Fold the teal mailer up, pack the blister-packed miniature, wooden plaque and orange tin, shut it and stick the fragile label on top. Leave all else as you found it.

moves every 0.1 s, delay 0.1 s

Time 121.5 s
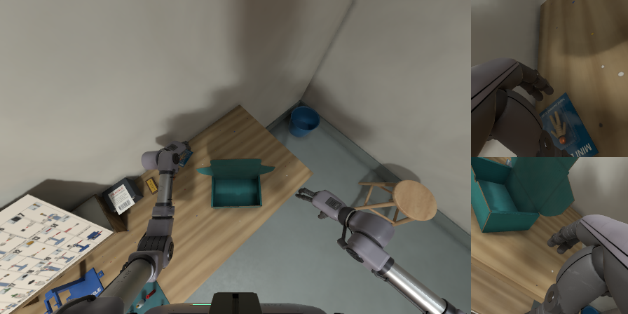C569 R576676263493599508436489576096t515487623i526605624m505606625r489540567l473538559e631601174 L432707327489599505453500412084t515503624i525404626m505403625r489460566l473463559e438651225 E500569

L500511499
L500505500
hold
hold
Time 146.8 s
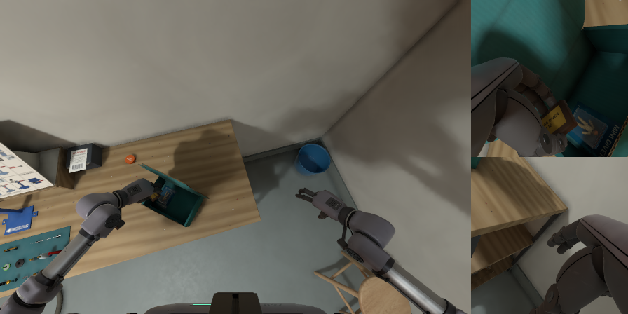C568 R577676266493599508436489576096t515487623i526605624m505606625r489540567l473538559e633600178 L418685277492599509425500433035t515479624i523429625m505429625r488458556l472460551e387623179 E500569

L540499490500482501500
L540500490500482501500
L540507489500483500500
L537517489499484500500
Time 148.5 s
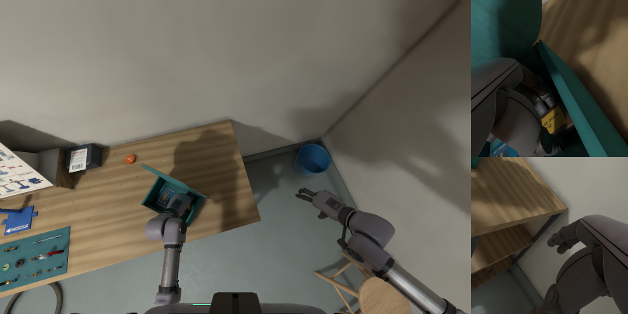C568 R577676266493599508436489576096t515487623i526605624m505606625r489540567l473538559e633600178 L444709269488599505459500409036t515479624i523429625m505429625r488458556l472460551e453645168 E500569

Lt500501500i500499500m500499500r500501500
Lr500501500
Li500499500m500499500
Lt500501500i500499500m500499500
Lt500504500i500496500m500496500
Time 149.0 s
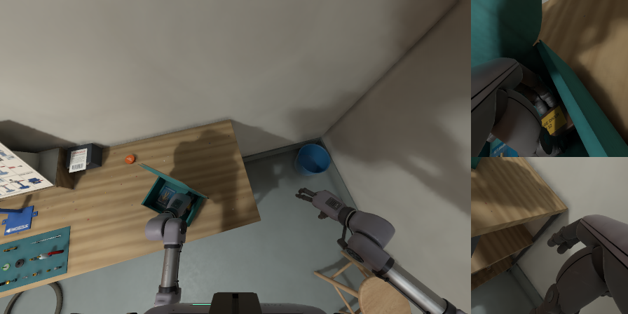C568 R577676266493599508436489576096t515487623i526605624m505606625r489540567l473538559e633600178 L444709269489599505459500409040t515481624i523427625m505427625r488458556l472460551e453645168 E500569

Lt500506500i501494500m500493500r500501504l500501503
Lr500501505l500501504
Lt500502500r500502506l500501505
Lm500498500r500501506l500501505
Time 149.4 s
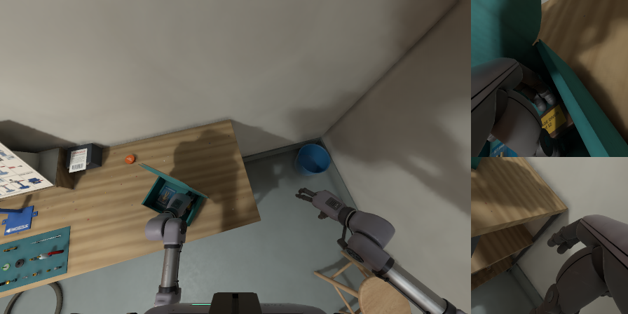C568 R577676266493599508436489576096t515487623i526605624m505606625r489540567l473538559e633600178 L444709269489599505459500409051t515486624i523421625m505421625r489459560l473461554e453645168 E500569

Li500499500m500498500l500501504
hold
Lr500500501l500500502
Lr500500501l500500501
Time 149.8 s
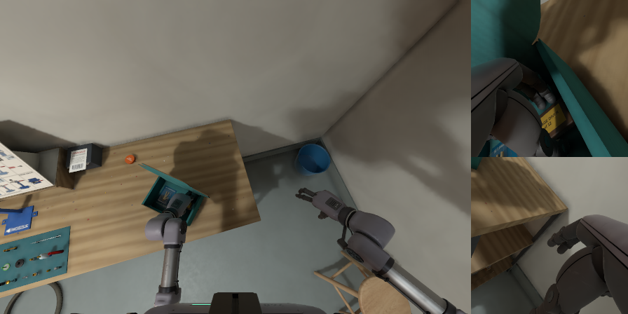C568 R577676266493599508436489576096t515487623i526605624m505606625r489540567l473538559e633600178 L444709269489599505459500409052t515486624i523420625m505420625r489460566l473462559e453645168 E500569

hold
hold
Lm500501500
hold
L500500501
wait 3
L500488500
L500475500
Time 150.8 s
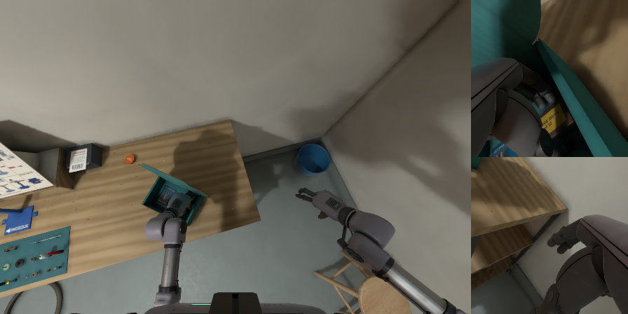C568 R577676266493599508436489576096t515487623i526605624m505606625r489540567l473538559e633600178 L444709269489599505459500409051t515486624i523420625m505420625r489460566l473462559e453645168 E500569

L500462500
L499453501
L490453501500499499500
L478461502501497497500t500501500i500499500m500499500
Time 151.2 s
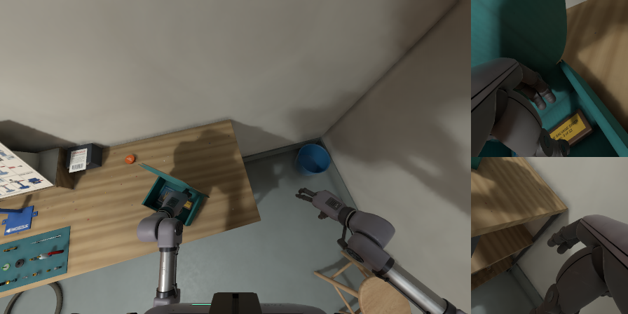C568 R578676266493599508436489576096t515487623i526605624m505606625r489540567l473538559e633600178 L443689270489599506459501409051t515486624i523420625m505420625r489460566l473462559e452645167 E500569

L462476504502496496500
L453491507503494496500
L448499511503493495500t500502500i500498500m500498500
L447502515503491495500t500501500i500499500m500499500
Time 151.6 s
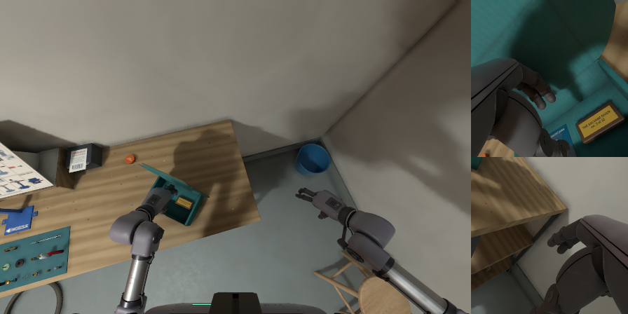C568 R577676266492599508436489576096t515487623i526605624m505606625r489540567l473538559e633600178 L425683273495600508467506406053t515487624i524419625m505419625r489460566l473462559e409634166 E500569

L447504519502491495500t500502500i500498500m500498500
L450506522502491496500t500501500i500499500m500499500
L450507526501490497500t500503500i500497500m500497500
L452508529500490497500t500501500i500499500m500499500
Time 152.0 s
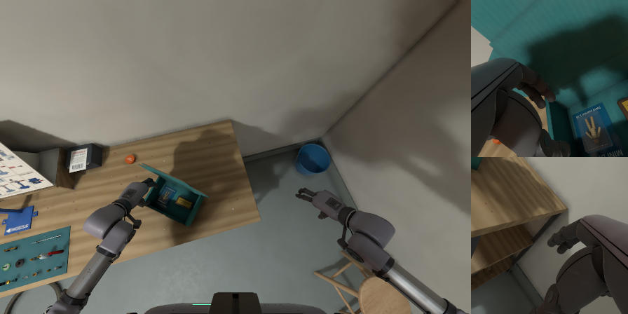C568 R577676266492599508436489576096t515487623i526605624m505606625r489540567l473538559e633600178 L403685282500600510481510402057t515489624i524417625m505417625r489460566l473462559e383618176 E500569

L453507533499491498500t500503500i500497500m500497500
L455507535498492499500t500501500i500499500m500499500
L457506537498493500500t500504500i500497500m500497500
L460505538498494501500t500501500i500499500m500499500
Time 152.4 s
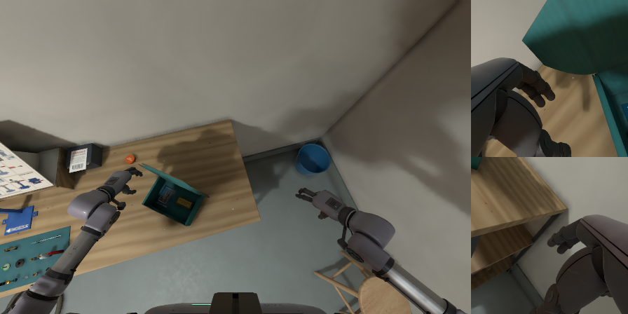C568 R577676266493599508436489576096t515487623i526605624m505606625r489540567l473538559e633600178 L383688297502600507493508401062t515491624i524415625m505415625r489460566l473462559e380621190 E500569

L460504540497495501500t500504500i500497500m500497500
L461503542496496501500t500501500i500499500m500499500
L462501543496497501500t500504500i500496500m500496500
L465500542496497502500
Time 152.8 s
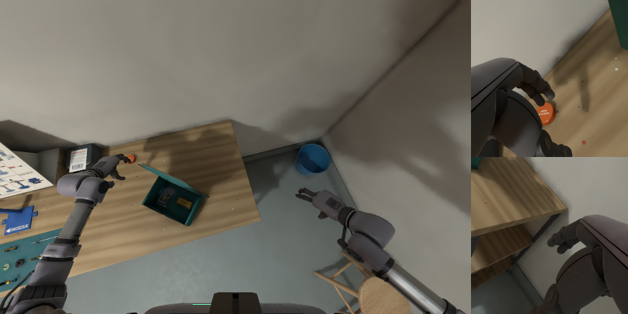C568 R577676266493599508436489576096t515487623i526605624m505606625r489540567l473538559e633600177 L368689311502600503499503400066t515494624i524413625m505413625r489460566l473462559e386629211 E500569

L476499529i500498500m500498500
L492500511
hold
hold
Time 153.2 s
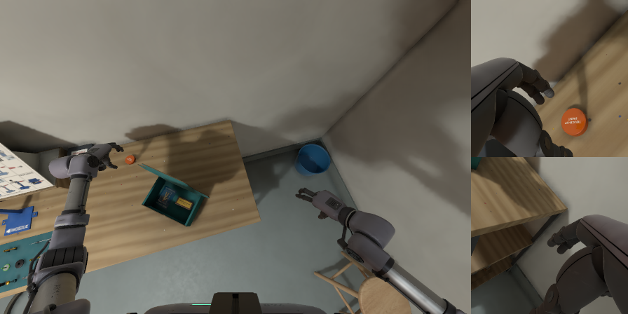C568 R577676265493599508436489576096t515487623i526605624m505606625r489540567l473538559e633600177 L360689321500600500501500400071t514496624i524410625m505410625r489460566l473462559e389630222 E500569

L502512510
L503525517
L505530516
L502530510
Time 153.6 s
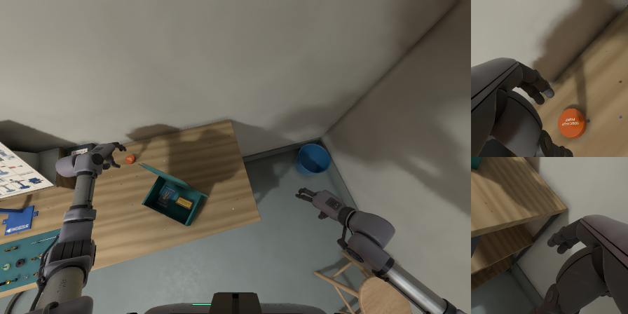C568 R578676266493599508436489576096t515487623i526605624m505606625r489540567l473538559e633600178 L361696325500600500501500400071t514496624i524410625m505410625r489460566l473462559e395633231 E500569

L500528504
L501526502
L501521500
L500515500
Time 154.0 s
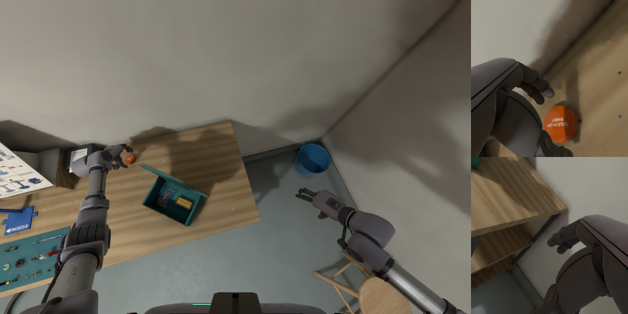C568 R577676266493599508436489576096t515487623i526605624m505606625r489540567l473538559e633600177 L361708327500600500501500400071t514496624i524410625m505410625r489460566l473462559e400633238 E500569

L499508500
hold
L500500500
Lt501498500i500502500m500502500
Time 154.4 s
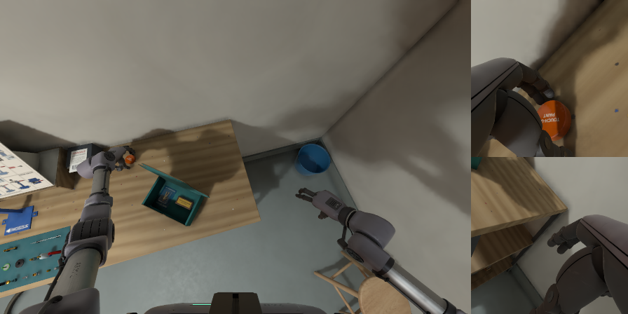C568 R577676266493599508436489576096t515487623i526605624m505606625r489540567l473538559e633600178 L361710327500600500501500400071t515496624i524410625m505410625r489460566l473462559e401633240 E500569

Lt501495500i500505500m500505500
hold
Lt500495500i500505500m500505500
Lt500496500i500505500m500505500
Lt500496500i500505500m500505500
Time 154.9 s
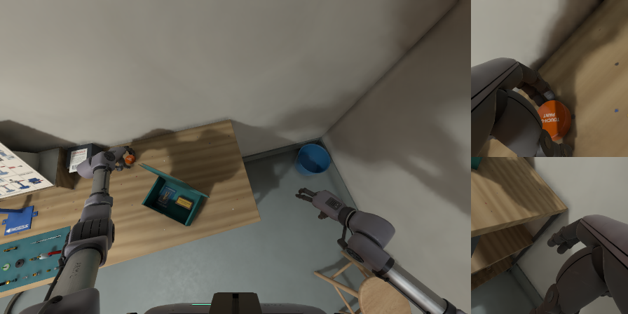C568 R577676266493599508436489576096t515487623i526605624m505606625r489540567l473538559e633600178 L361710327500600500501500400061t515491624i524416625m505416625r489460566l473462559e401633240 E500569

Lt500496500i500505500m500505500
Lt500496500i500505500m500505500
Lt500496500i500505500m500505500
Lt500496500i500505500m500505500
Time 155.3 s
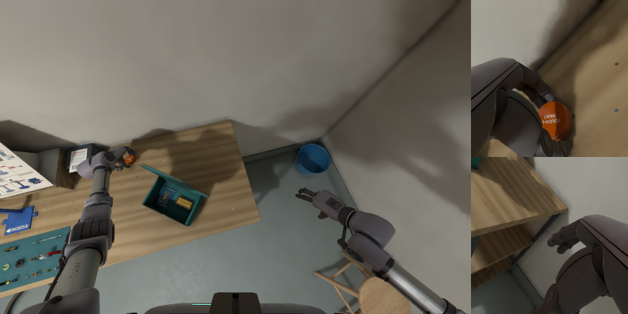C568 R577676266493599508436489576096t515487623i526605624m505606625r489540567l473538559e633600178 L361710327500600500501500400050t515487624i523422625m505422625r489460566l473462559e401633240 E500569

Lt500496500i500505500m500505500
Lt499500500i500505500m500505500
Lt500497500i500501500m500501500
Lt500490499i500503499m500502499r500500498l500500498
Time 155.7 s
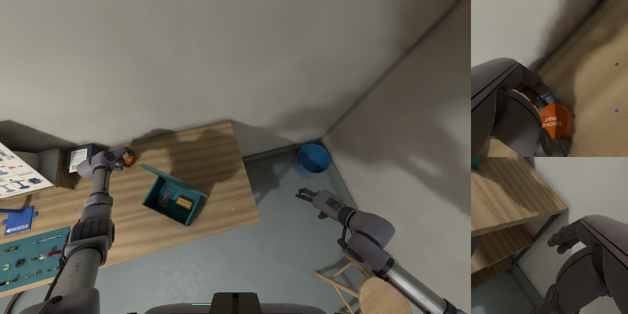C568 R577676266493599508436489576096t515487623i526605624m505606625r489540567l473538559e633600178 L361710327500600500501500400046t515487625i523427626m505426626r489460566l473462559e401633240 E500569

Lt501484498i500504499m500504498r500500497
Lt501484498i500506499m500506498l500500497
L500499500t501484498i499508499m500508498r500500497
L500495500r500500497l500500498
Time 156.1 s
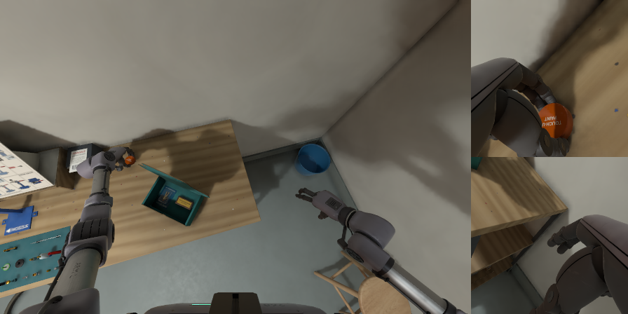C568 R577676266493599508436489576096t515487623i526605624m505606625r489540567l473538559e633600178 L361710327500600500501500400044t515484624i523426625m505426625r489460563l473462557e401633240 E500569

L500488500l500500498
L500479500r500500497l500500498
L500473500
L500468500r500499497l500499498
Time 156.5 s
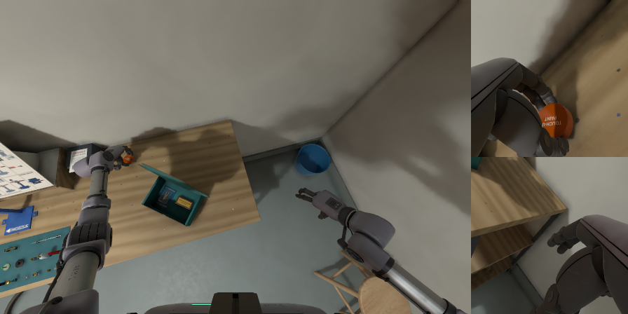C568 R577676266493599508436489576096t515487623i526605624m505606625r489540567l473538559e633600178 L361702327500600500501500400043t515484624i523427625m505426625r489460559l473462554e398633234 E500569

L500465500
L499464500
L500466500t502484497r500499499l500499498
L500478500
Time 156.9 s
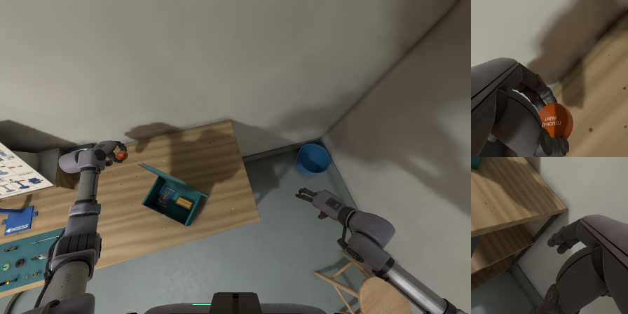C568 R577676266493599508436489576096t515487623i526605624m505606625r489540567l473538559e633600178 L361689327499600500501500400043t515484624i523427625m505426625r488459557l473461553e392631228 E500569

hold
Lr500499499l500499499
hold
L501500499500502500500
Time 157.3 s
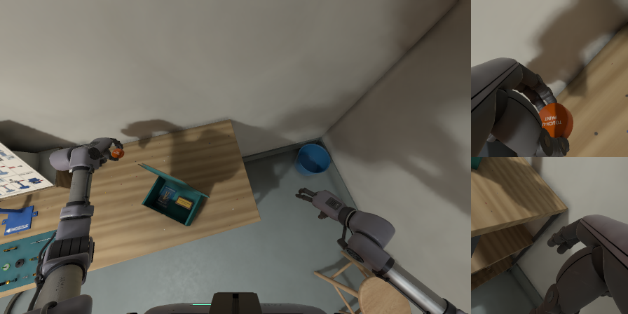C568 R577676266493599508436489576096t515487623i526605624m505606625r489540567l473538559e633600178 L361686327500600500501500400043t515484624i523426626m505426625r488458556l472460551e391630228 E500569

L508499490499508500500
L515499479498515500500
L518500473498518500500
L519500473498519499500
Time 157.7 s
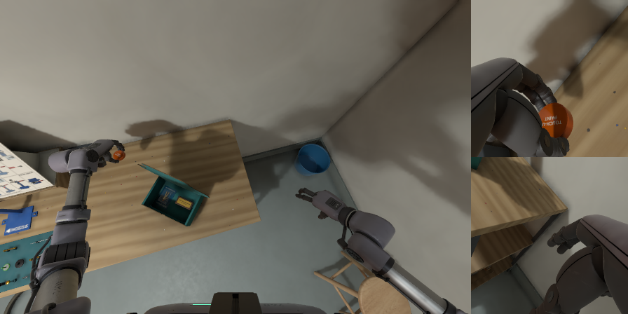C568 R577676265492599508436489576096t515487623i526605624m505606625r489540567l473538559e633600178 L366685320499600498483498402043t515484624i523426626m505426625r488458556l472460551e387628220 E500569

L520499475499519499500
L521499475499520499500
L521499474498519499500
L521499474498519499500
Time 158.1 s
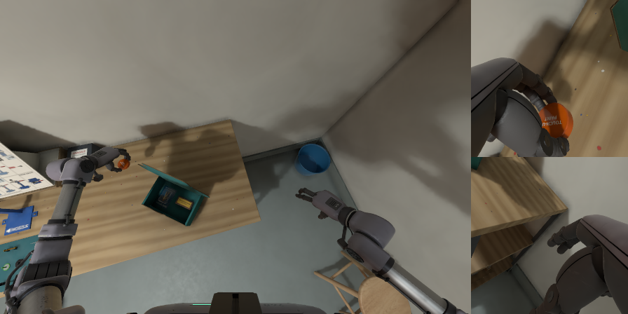C568 R577676266493599508436489576096t515487623i526605624m505606625r489540567l473538559e633600178 L375685309499600497456497410043t515484624i523426626m505426625r488458556l472460551e381623212 E500569

L521499475499519499500
L522499475499519499500
L522499476499519499500
L522499476499519499500
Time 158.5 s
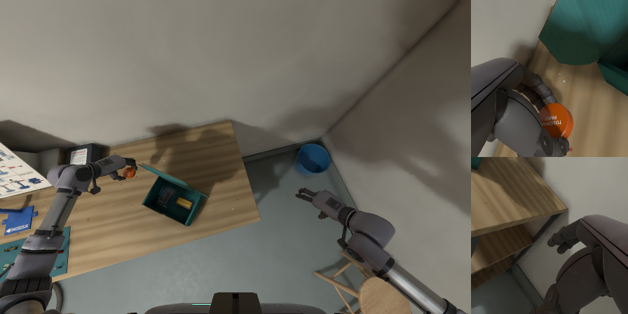C568 R577676266493599508436489576096t515487623i526605624m505606625r489540567l473538559e633600178 L383685300498600496436496424043t515484624i523426626m505426625r488458556l472460551e376618205 E500569

L523499476499519499500
L524499476500520499500
L524500478500519499500
L524500478499519499500
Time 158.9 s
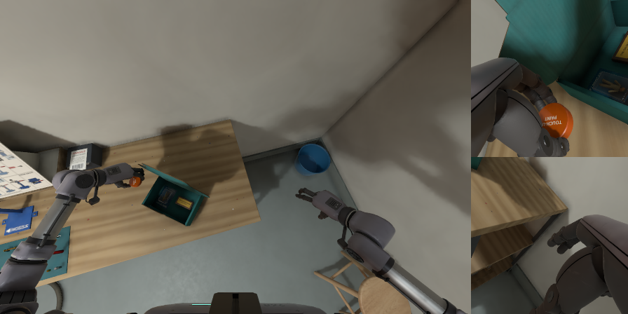C568 R577676266493599508436489576096t515487623i526605624m505606625r489540567l473538559e633600178 L394684288498600496415496448043t515484624i523426626m505426625r488458556l472460551e374614202 E500569

L525499479499519499500
L525499479500519499500
L525500479500519499500
L525500480500518499500
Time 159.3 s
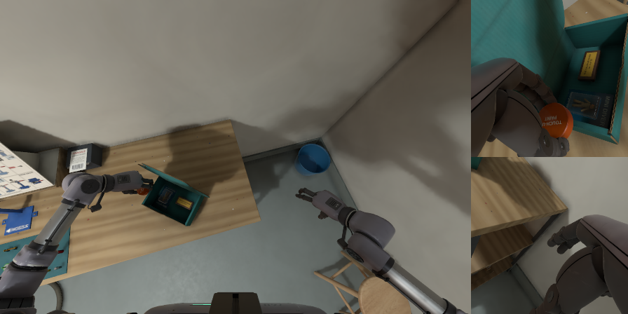C568 R577676266493599508436489576096t515487623i526605624m505606625r489540567l473538559e633600178 L404684280498600497405497470043t515484624i523426626m505426625r488458556l472460551e375616199 E500569

L527500480500519499500
L526500481500519499500
L527500482500519499500
L527500482500518499500
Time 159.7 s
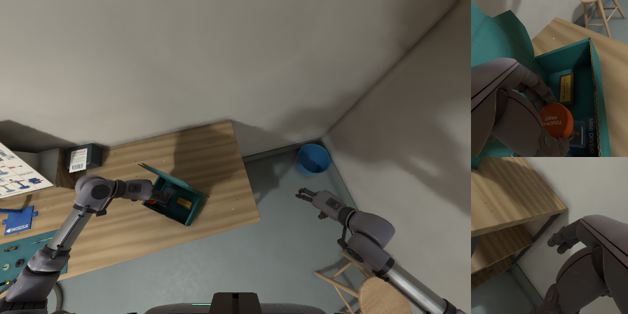C568 R577676266493599508436489576096t515487623i526605624m505606625r489540567l473538559e633600178 L415684272498600498400498498043t515484624i523426626m505426625r488458556l472460551e381623197 E500569

L528500482500518499500
L527500483500519499500
L528501485500519499500
L527503486500517499500
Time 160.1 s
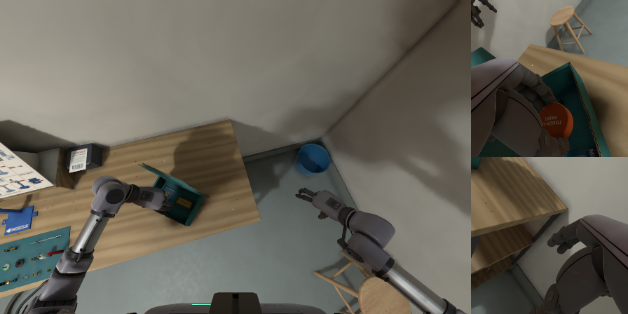C568 R577676266493599508436489576096t515487623i526605624m505606625r489540567l473538559e633600178 L427684265499600500403499526043t515484624i523426626m505426625r488458556l472460551e394635195 E500569

L519515489500512499500
L508529495500506500500
L502537499
L501538500500500500500
